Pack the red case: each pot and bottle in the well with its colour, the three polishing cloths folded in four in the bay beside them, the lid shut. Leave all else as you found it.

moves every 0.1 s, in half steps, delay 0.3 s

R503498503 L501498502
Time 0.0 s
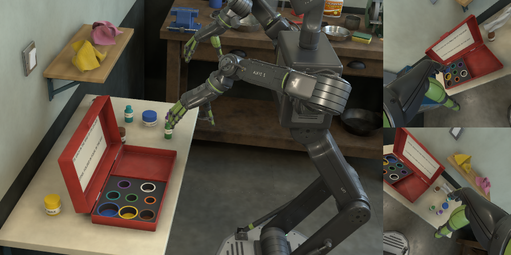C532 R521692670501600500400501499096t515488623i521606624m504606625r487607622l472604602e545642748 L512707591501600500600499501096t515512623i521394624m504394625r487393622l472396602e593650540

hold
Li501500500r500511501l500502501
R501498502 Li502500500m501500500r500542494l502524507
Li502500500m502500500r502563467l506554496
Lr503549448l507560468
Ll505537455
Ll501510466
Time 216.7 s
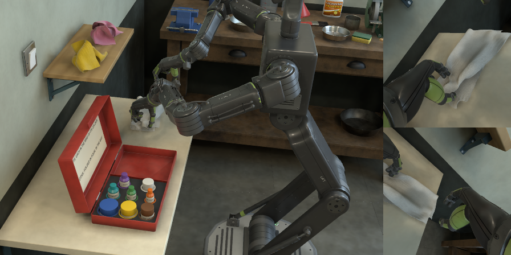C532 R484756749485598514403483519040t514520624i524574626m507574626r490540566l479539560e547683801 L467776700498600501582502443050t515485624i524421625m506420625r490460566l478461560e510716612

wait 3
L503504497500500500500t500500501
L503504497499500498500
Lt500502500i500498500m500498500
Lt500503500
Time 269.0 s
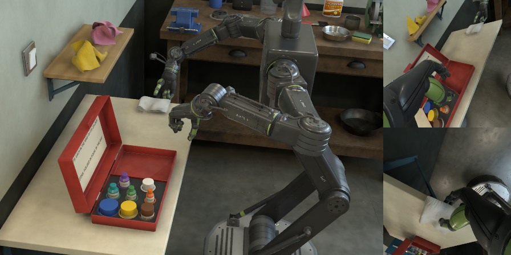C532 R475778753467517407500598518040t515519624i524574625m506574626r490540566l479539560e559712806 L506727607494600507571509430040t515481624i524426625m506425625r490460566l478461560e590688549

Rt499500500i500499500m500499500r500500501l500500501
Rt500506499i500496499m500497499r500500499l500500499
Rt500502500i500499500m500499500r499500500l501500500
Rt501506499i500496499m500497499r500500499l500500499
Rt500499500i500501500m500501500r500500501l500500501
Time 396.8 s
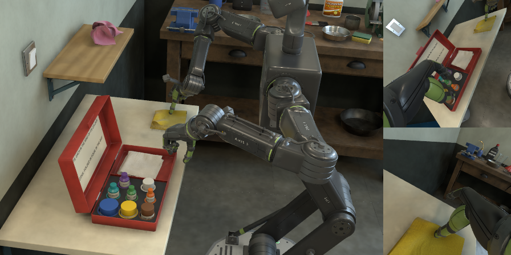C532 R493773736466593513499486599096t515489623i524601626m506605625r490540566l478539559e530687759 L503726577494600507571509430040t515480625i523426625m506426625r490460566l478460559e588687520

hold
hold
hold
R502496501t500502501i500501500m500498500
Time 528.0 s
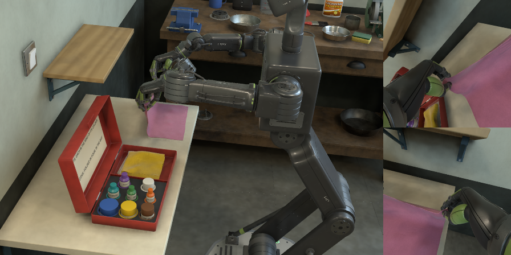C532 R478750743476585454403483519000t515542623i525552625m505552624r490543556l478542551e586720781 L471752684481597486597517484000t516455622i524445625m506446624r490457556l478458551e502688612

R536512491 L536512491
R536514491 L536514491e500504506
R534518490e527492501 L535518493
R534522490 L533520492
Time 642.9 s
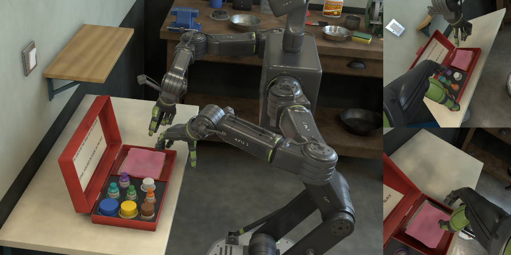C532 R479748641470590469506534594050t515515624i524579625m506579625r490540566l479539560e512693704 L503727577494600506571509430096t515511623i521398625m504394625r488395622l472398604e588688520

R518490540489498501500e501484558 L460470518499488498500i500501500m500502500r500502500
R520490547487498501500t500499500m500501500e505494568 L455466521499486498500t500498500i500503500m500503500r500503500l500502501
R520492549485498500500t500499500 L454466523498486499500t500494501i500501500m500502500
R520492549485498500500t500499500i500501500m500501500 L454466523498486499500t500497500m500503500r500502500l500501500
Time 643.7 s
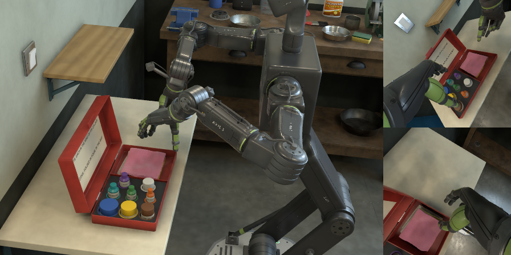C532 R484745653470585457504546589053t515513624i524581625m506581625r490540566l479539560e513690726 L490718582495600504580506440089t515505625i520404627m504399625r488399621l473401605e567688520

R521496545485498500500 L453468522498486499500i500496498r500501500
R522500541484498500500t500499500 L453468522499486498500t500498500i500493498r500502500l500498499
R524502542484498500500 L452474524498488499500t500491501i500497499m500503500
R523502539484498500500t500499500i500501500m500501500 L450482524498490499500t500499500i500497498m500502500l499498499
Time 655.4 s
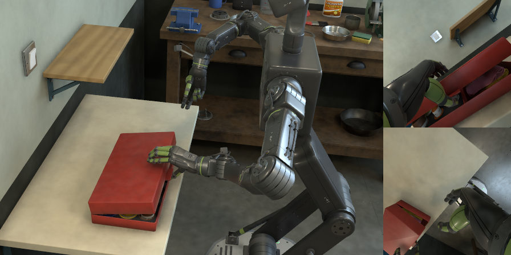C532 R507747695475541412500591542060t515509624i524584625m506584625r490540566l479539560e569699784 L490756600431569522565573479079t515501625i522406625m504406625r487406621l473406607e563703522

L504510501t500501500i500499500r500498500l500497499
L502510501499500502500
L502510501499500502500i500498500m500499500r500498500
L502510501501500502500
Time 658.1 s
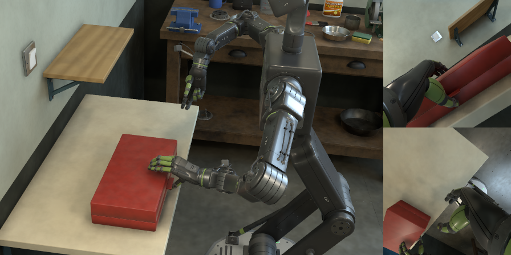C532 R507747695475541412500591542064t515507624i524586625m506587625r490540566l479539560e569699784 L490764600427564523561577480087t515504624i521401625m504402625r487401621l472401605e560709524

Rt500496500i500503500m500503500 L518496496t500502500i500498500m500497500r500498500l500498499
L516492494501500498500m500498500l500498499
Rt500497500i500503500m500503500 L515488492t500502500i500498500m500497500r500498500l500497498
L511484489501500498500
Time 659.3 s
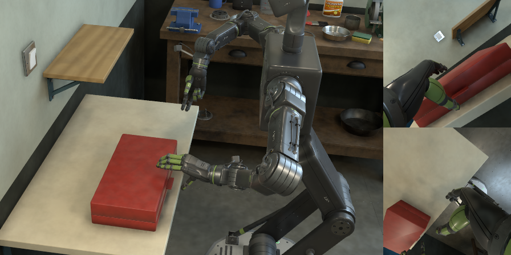C532 R507747695475541412500591542085t515497624i524597625m507597625r490540566l479539560e569699784 L499758594429567522564574481096t515511623i521397625m504396625r487395622l472397603e568698521

Rt500497500i500503500m500503500 L512470462498496493500r500499500
L512470462500496494500
Rt500497500i500502500m500503500 L513470460500496494500t500501500
L513470460498496493500e549442509
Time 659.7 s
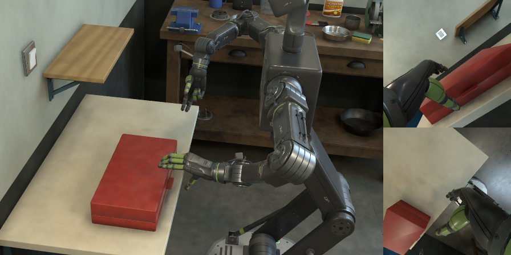C532 R507747695475541412500591542092t515494624i524600625m507600625r490540566l479539560e569699784 L501753588432571520568571481096t515511623i521399626m504395625r487395622l472396603e575687520

Rt500498499i500502499m500503500 L513470460498498493500m500499500l500499500
L513468460498498493500i500495498
Rt500499500i500503499m500502500 L511468459498496493500
L511470459498496493500
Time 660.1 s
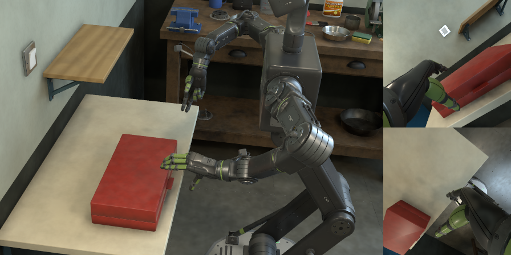C532 R507747695475541412500591542096t515489623i524603625m507603625r490540566l479539560e569699784 L504747578435575517572567482096t515512623i521399626m504395625r487394622l472396603e584674521

L510470461498496493500
L509474465498496493500
L510478472500498494500
L508484479
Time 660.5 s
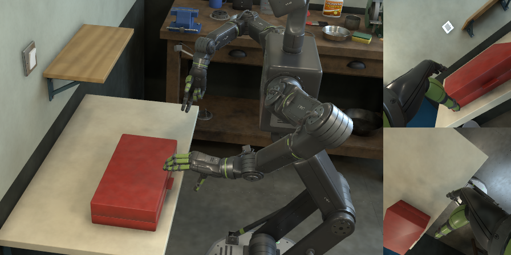C532 R507747695475541412500591542096t515489623i524604625m507606626r490540566l479539560e569699784 L507740569439578514576563483096t515512623i521399626m504394625r487394622l472397603e593662525

L504488485499498498500
hold
L501498498500500500500
L499498502
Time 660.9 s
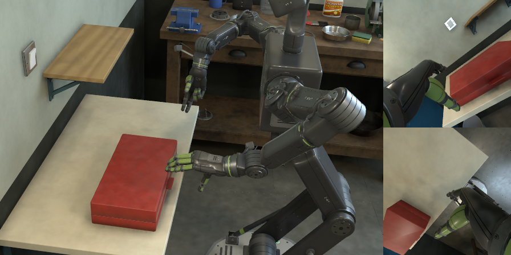C532 R507747695475541412500591542096t515488623i524605624m507606626r490540566l479539560e569699784 L509736563442581513579559483096t515512623i521399626m504394625r487394622l472397603e600655530

hold
hold
hold
R499498502
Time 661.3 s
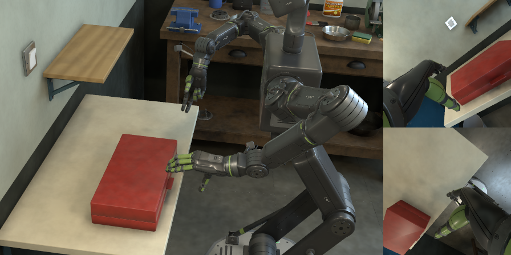C532 R507747695475541412500591542096t515488623i524605624m507606626r490540566l479539560e569699784 L509735562442581512579559484096t515512623i521399626m504394625r487394622l472397603e601655531

L499500502
hold
R499500502
hold
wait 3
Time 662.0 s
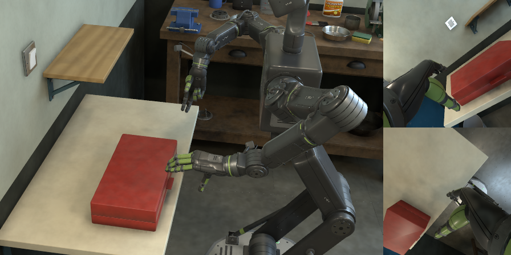C532 R507746695475541412500591542096t515488623i524605624m507606626r490540566l479539560e569699784 L509735562442581512579559484096t515512623i521399626m504394625r487394622l472397603e600655531

hold
hold
hold
hold
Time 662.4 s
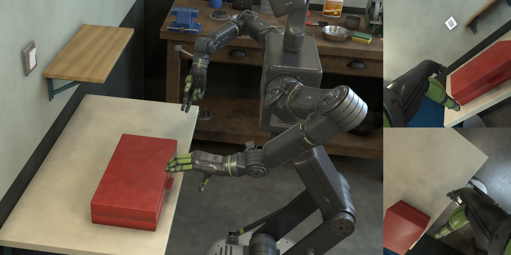C532 R507747696475541412500591542096t515488623i524605624m507606626r490540566l479539560e569699784 L509735562442581512579559484096t515512623i521399626m504394625r487394622l472397603e600655531

hold
hold
hold
hold
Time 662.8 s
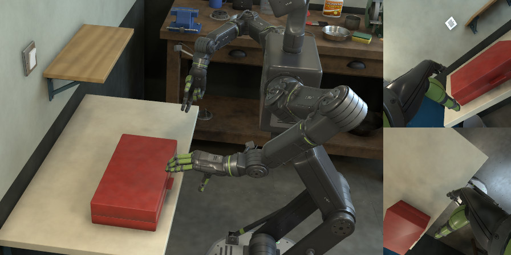C532 R507747696475541412500591542096t515488623i524605624m507606626r490540566l479539560e569699784 L509735562442581512579559484096t515512623i521399626m504394625r487394622l472397603e600655531

done
